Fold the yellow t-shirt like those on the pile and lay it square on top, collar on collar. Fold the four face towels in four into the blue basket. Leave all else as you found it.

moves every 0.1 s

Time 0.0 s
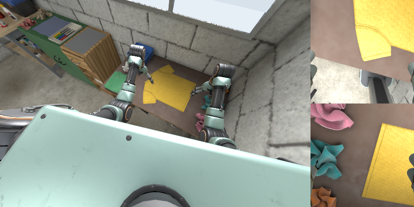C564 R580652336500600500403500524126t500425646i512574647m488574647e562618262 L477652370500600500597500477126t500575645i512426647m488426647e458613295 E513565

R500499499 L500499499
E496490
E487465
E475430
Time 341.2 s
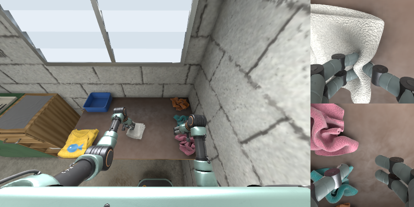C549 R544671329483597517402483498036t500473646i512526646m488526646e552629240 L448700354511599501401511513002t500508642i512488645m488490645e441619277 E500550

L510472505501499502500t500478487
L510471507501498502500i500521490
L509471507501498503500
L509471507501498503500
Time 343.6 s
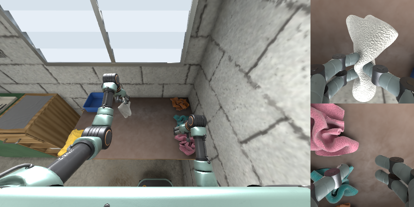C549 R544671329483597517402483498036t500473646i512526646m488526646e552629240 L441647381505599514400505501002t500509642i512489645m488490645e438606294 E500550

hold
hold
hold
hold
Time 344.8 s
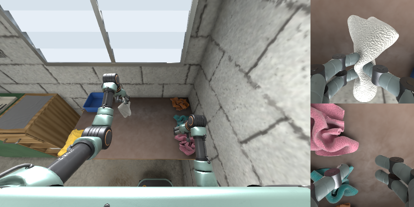C549 R544671329483597517402483498036t500473646i512526646m488526646e552629240 L441647381505599514400505501002t500509642i512489645m488490645e438606294 E500550

hold
hold
hold
hold
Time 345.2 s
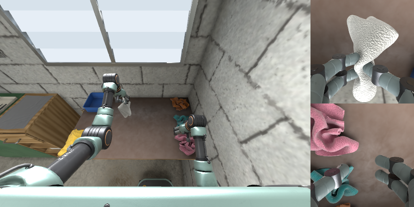C549 R544671329483597517402483498036t500473646i512526646m488526646e552629240 L441647381505599514400505501002t500509642i512489645m488490645e438606294 E500550

hold
hold
hold
hold
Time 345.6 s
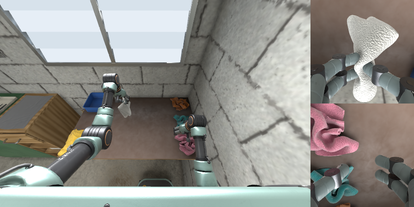C549 R544671329483597517402483498036t500473646i512526646m488526646e552629240 L441647381505599514400505501002t500509642i512489645m488490645e438606294 E500550

hold
hold
hold
hold
hold
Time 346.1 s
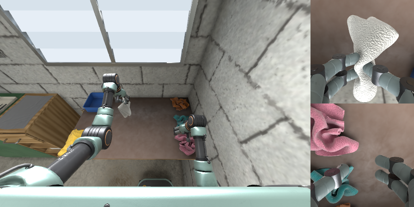C549 R544671329483597517402483498036t500473646i512526646m488526646e552629240 L441647381505599514400505501002t500509642i512489645m488490645e438606294 E500550

hold
hold
hold
hold
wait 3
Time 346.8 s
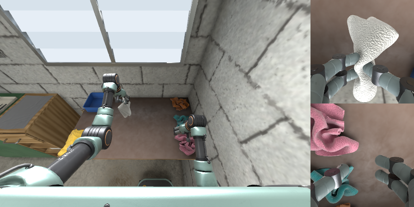C549 R544671329483597517402483498036t500473646i512526646m488526646e552629240 L441647381505599514400505501002t500509642i512489645m488490645e438606294 E500550

B504505500
B511513500
B520524500
B528533500
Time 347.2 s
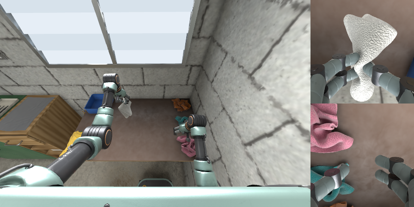C549 R543671330482597517402482498036t500473646i512526646m488526646e551629241 L440646382505599515400505501002t500509642i512489645m488490645e438606295 E500550

B534541499
B540547499
B543551499
B542550500
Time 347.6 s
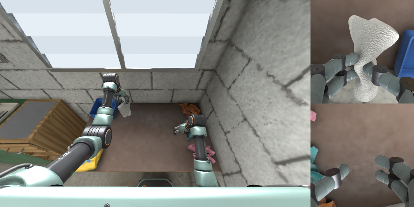C549 R544671329483597517402483498036t500473646i512526646m488526646e555629238 L441647381506599514400505501002t500509642i512489645m488490645e442605292 E500550

B540548500
B538546500
B533540499
B527532500
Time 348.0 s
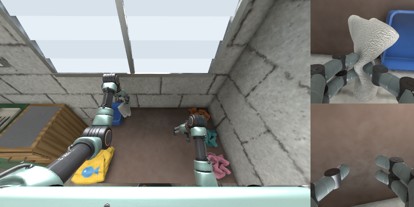C549 R544671328483597517401483498036t500473646i512526646m488526646e554629238 L442647380506599514400506501002t500509642i512489645m488490645e441606292 E500550

B520523500
B511512500
hold
hold
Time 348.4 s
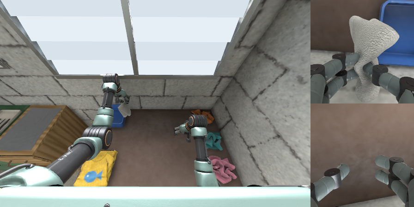C549 R544671328483597517401483498036t500473646i512526646m488526646e553629239 L442647380506599514400506501002t500509642i512489645m488490645e440606293 E500550

hold
hold
hold
hold
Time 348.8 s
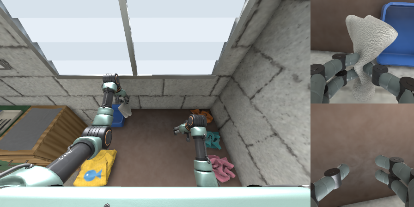C549 R544671329483597517402483498036t500473646i512526646m488526646e551629241 L441647381505599514400505501002t500509642i512489645m488490645e438606295 E500550

hold
hold
hold
hold
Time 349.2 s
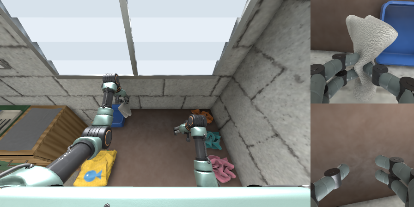C549 R544671329483597517402483498036t500473646i512526646m488526646e551629240 L441647381505599514400505501002t500509642i512489645m488490645e438606294 E500550

hold
hold
hold
hold
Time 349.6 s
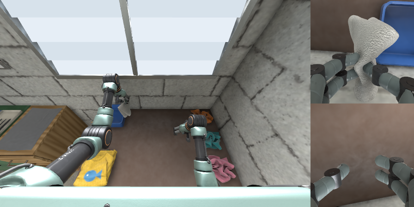C549 R544671329483597517402483498036t500473646i512526646m488526646e552629240 L441647381505599514400505501002t500509642i512489645m488490645e439606294 E500550

hold
R501500498 L501499498
R500504499e500505502 L500504498e500504501
R500512499e500513502 L500511499e500511502
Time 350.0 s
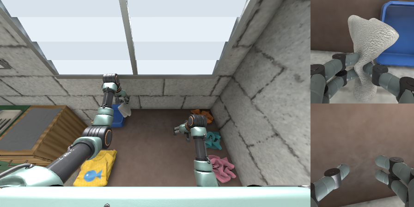C549 R544671329483597517402483498036t500473646i512526646m488526646e552629241 L441647381505599514400505501002t500509642i512489645m488490645e438605294 E500550

R500519499e500520502 L500519499e500519502
R500525499e501523501 L500525500e500522501
R500527500e501522501 L500527499e500522500
R500524499e501521501 L500524498e500521500
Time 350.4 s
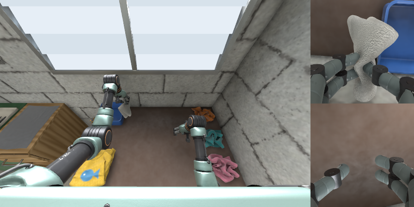C549 R544673329483597517402483498036t500473646i512526646m488526646e552628240 L441649381506599514400505501002t500509642i512489645m488490645e439605294 E500550

R500520499e500521501 L500519498e500520501
R500520498e500522501 L500519498e500520502
R500518499e500521502 L500518499e500519502
R500520499e500521502 L500519499e500520502
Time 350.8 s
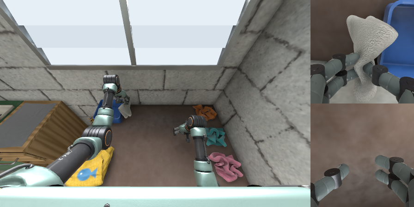C549 R544673329483597517402483498036t500473646i512526646m488526646e552628240 L441649381505599514400505501002t500509642i512489645m488490645e438605294 E500550

R500520500e500521502 L500519499e500520502
R500518499e500521502 L500517499e500520502
R500511499e500519503 L500511499e500516502
hold
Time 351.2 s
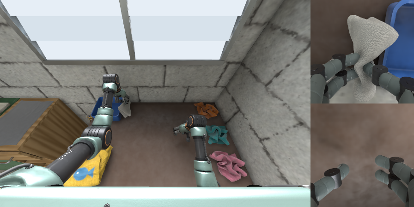C549 R544671329483597517402483498036t500473646i512526646m488526646e552629240 L441647381505599514400505501002t500509642i512489645m488490645e438605294 E500550

hold
hold
hold
hold
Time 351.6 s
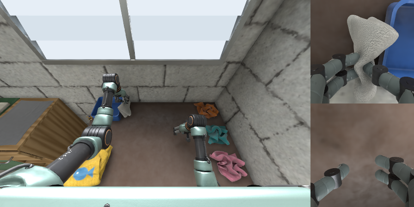C549 R544671329483597517402483498036t500473646i512526646m488526646e551629241 L441647381505599514400505501002t500509642i512489645m488490645e438606294 E500550

hold
hold
hold
hold
hold
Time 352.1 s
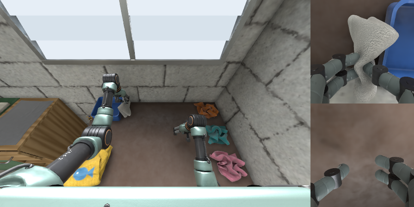C549 R544671329483597517402483498036t500473646i512526646m488526646e551629241 L441647381505599514400505501002t500509642i512489645m488490645e438606294 E500550

hold
hold
hold
L489502502498500495500
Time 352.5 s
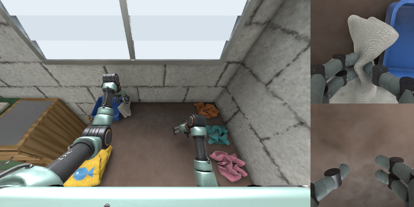C549 R544671329483597517402483498036t500473646i512526646m488526646e551629241 L441647381506599514400506501002t500509642i512489645m488490645e438606294 E500550

L478505505496501490500
R500499499 L470505507495501487500
L470506506495500487500
L472505504m500521489
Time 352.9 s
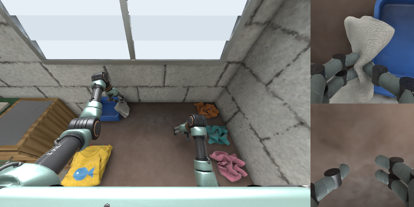C549 R544671329483597517402483498036t500473646i512526646m488526646e552629240 L429650384523597506403523501002t500508642i512489645m488490645e426596301 E500550

L475505501
L476506499501500501500
L475507498501500502500
L475507499
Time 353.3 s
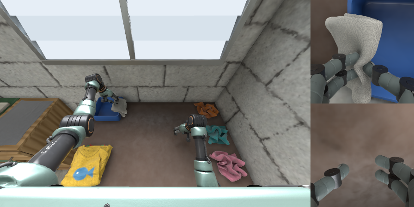C549 R544671329483597517402483498036t500473646i512526646m488526646e552629241 L419653384522597507402522501002t500509642i512489645m488490645e422594301 E500550

L474506500500500502500
L478507499500500504500
L482508499501500507500
L485510498501499508500
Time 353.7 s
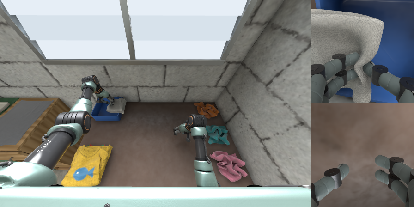C549 R544671329483597517402483498036t500473646i512526646m488526646e552629240 L410657385516598508401516501002t500509642i512489645m488490645e419590303 E500550

L485510498501499508500
L485509498500500508500
L484509498500500508500
L485509499501499507500t500477486
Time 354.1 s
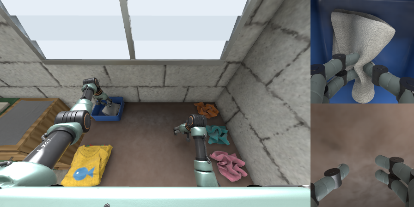C549 R544671329483597517402483498036t500473646i512526646m488526646e552629240 L403662384505600508400505501002t500509642i512489645m488490645e419589303 E500550

L485509498501499507500
L488509498502500507500
L491510498502500507500
L493512498502500507500
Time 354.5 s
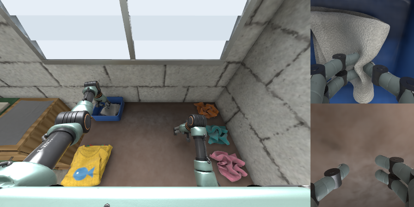C549 R544671329483597517402483498036t500473646i512526646m488526646e552629241 L398666385496599510400496500002t500509642i512489645m488491645e419590303 E500550

L493511499502499506500
L493511498502499506500i500521490
L493510498502500507500
L493511498502500507500
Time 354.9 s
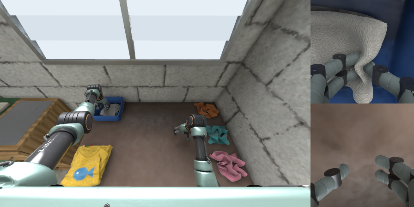C549 R544671329483597517402483498036t500473646i512526646m488526646e552629240 L394672385487598512401487500002t500509642i512490645m488491645e420590303 E500550

L494511497502500506500
L497505498
hold
hold
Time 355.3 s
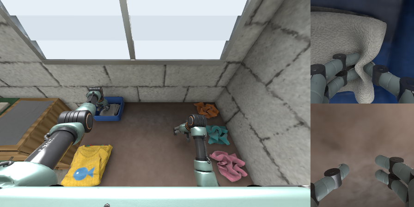C549 R544671329483597517402483498036t500473646i512526646m488526646e552629241 L393674385483598514401483499002t500509643i512490645m488491645e421590304 E500550

L501499497
hold
L502501498500500499500
L503502498500500497500e499479512
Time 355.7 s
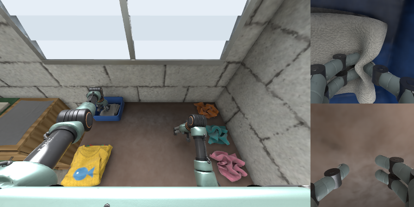C549 R544671329483597517402483498036t500473646i512526646m488526646e552629241 L393675385484598514401484500002t500509643i512490645m488491645e421588305 E500550

L503501498500500497500e499483507
L502500496500500498500
hold
hold
hold
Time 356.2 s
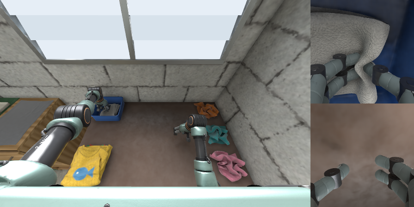C549 R544671329483597517402483498036t500473646i512526646m488526646e552629241 L393675385487598514401487500002t500509642i512490645m488491645e421584307 E500550

Lt500479488i500518491m500518491
L502499497t500492496i500507497m500506497
Lt500508502i500493501m500492501
L502499497t500513503i500488502m500487502
Lt500515503i500487502m500486502
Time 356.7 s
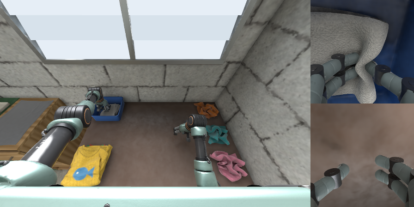C549 R544671329483597517402483498036t500473646i512526646m488526646e552629241 L394675385487598513401487500012t500515644i512486645m488486646e421585306 E500550

Lt500513502i500488501m500490501
Lt500505501i500490501m500493501
Lt500499500i500492501m500495500
hold
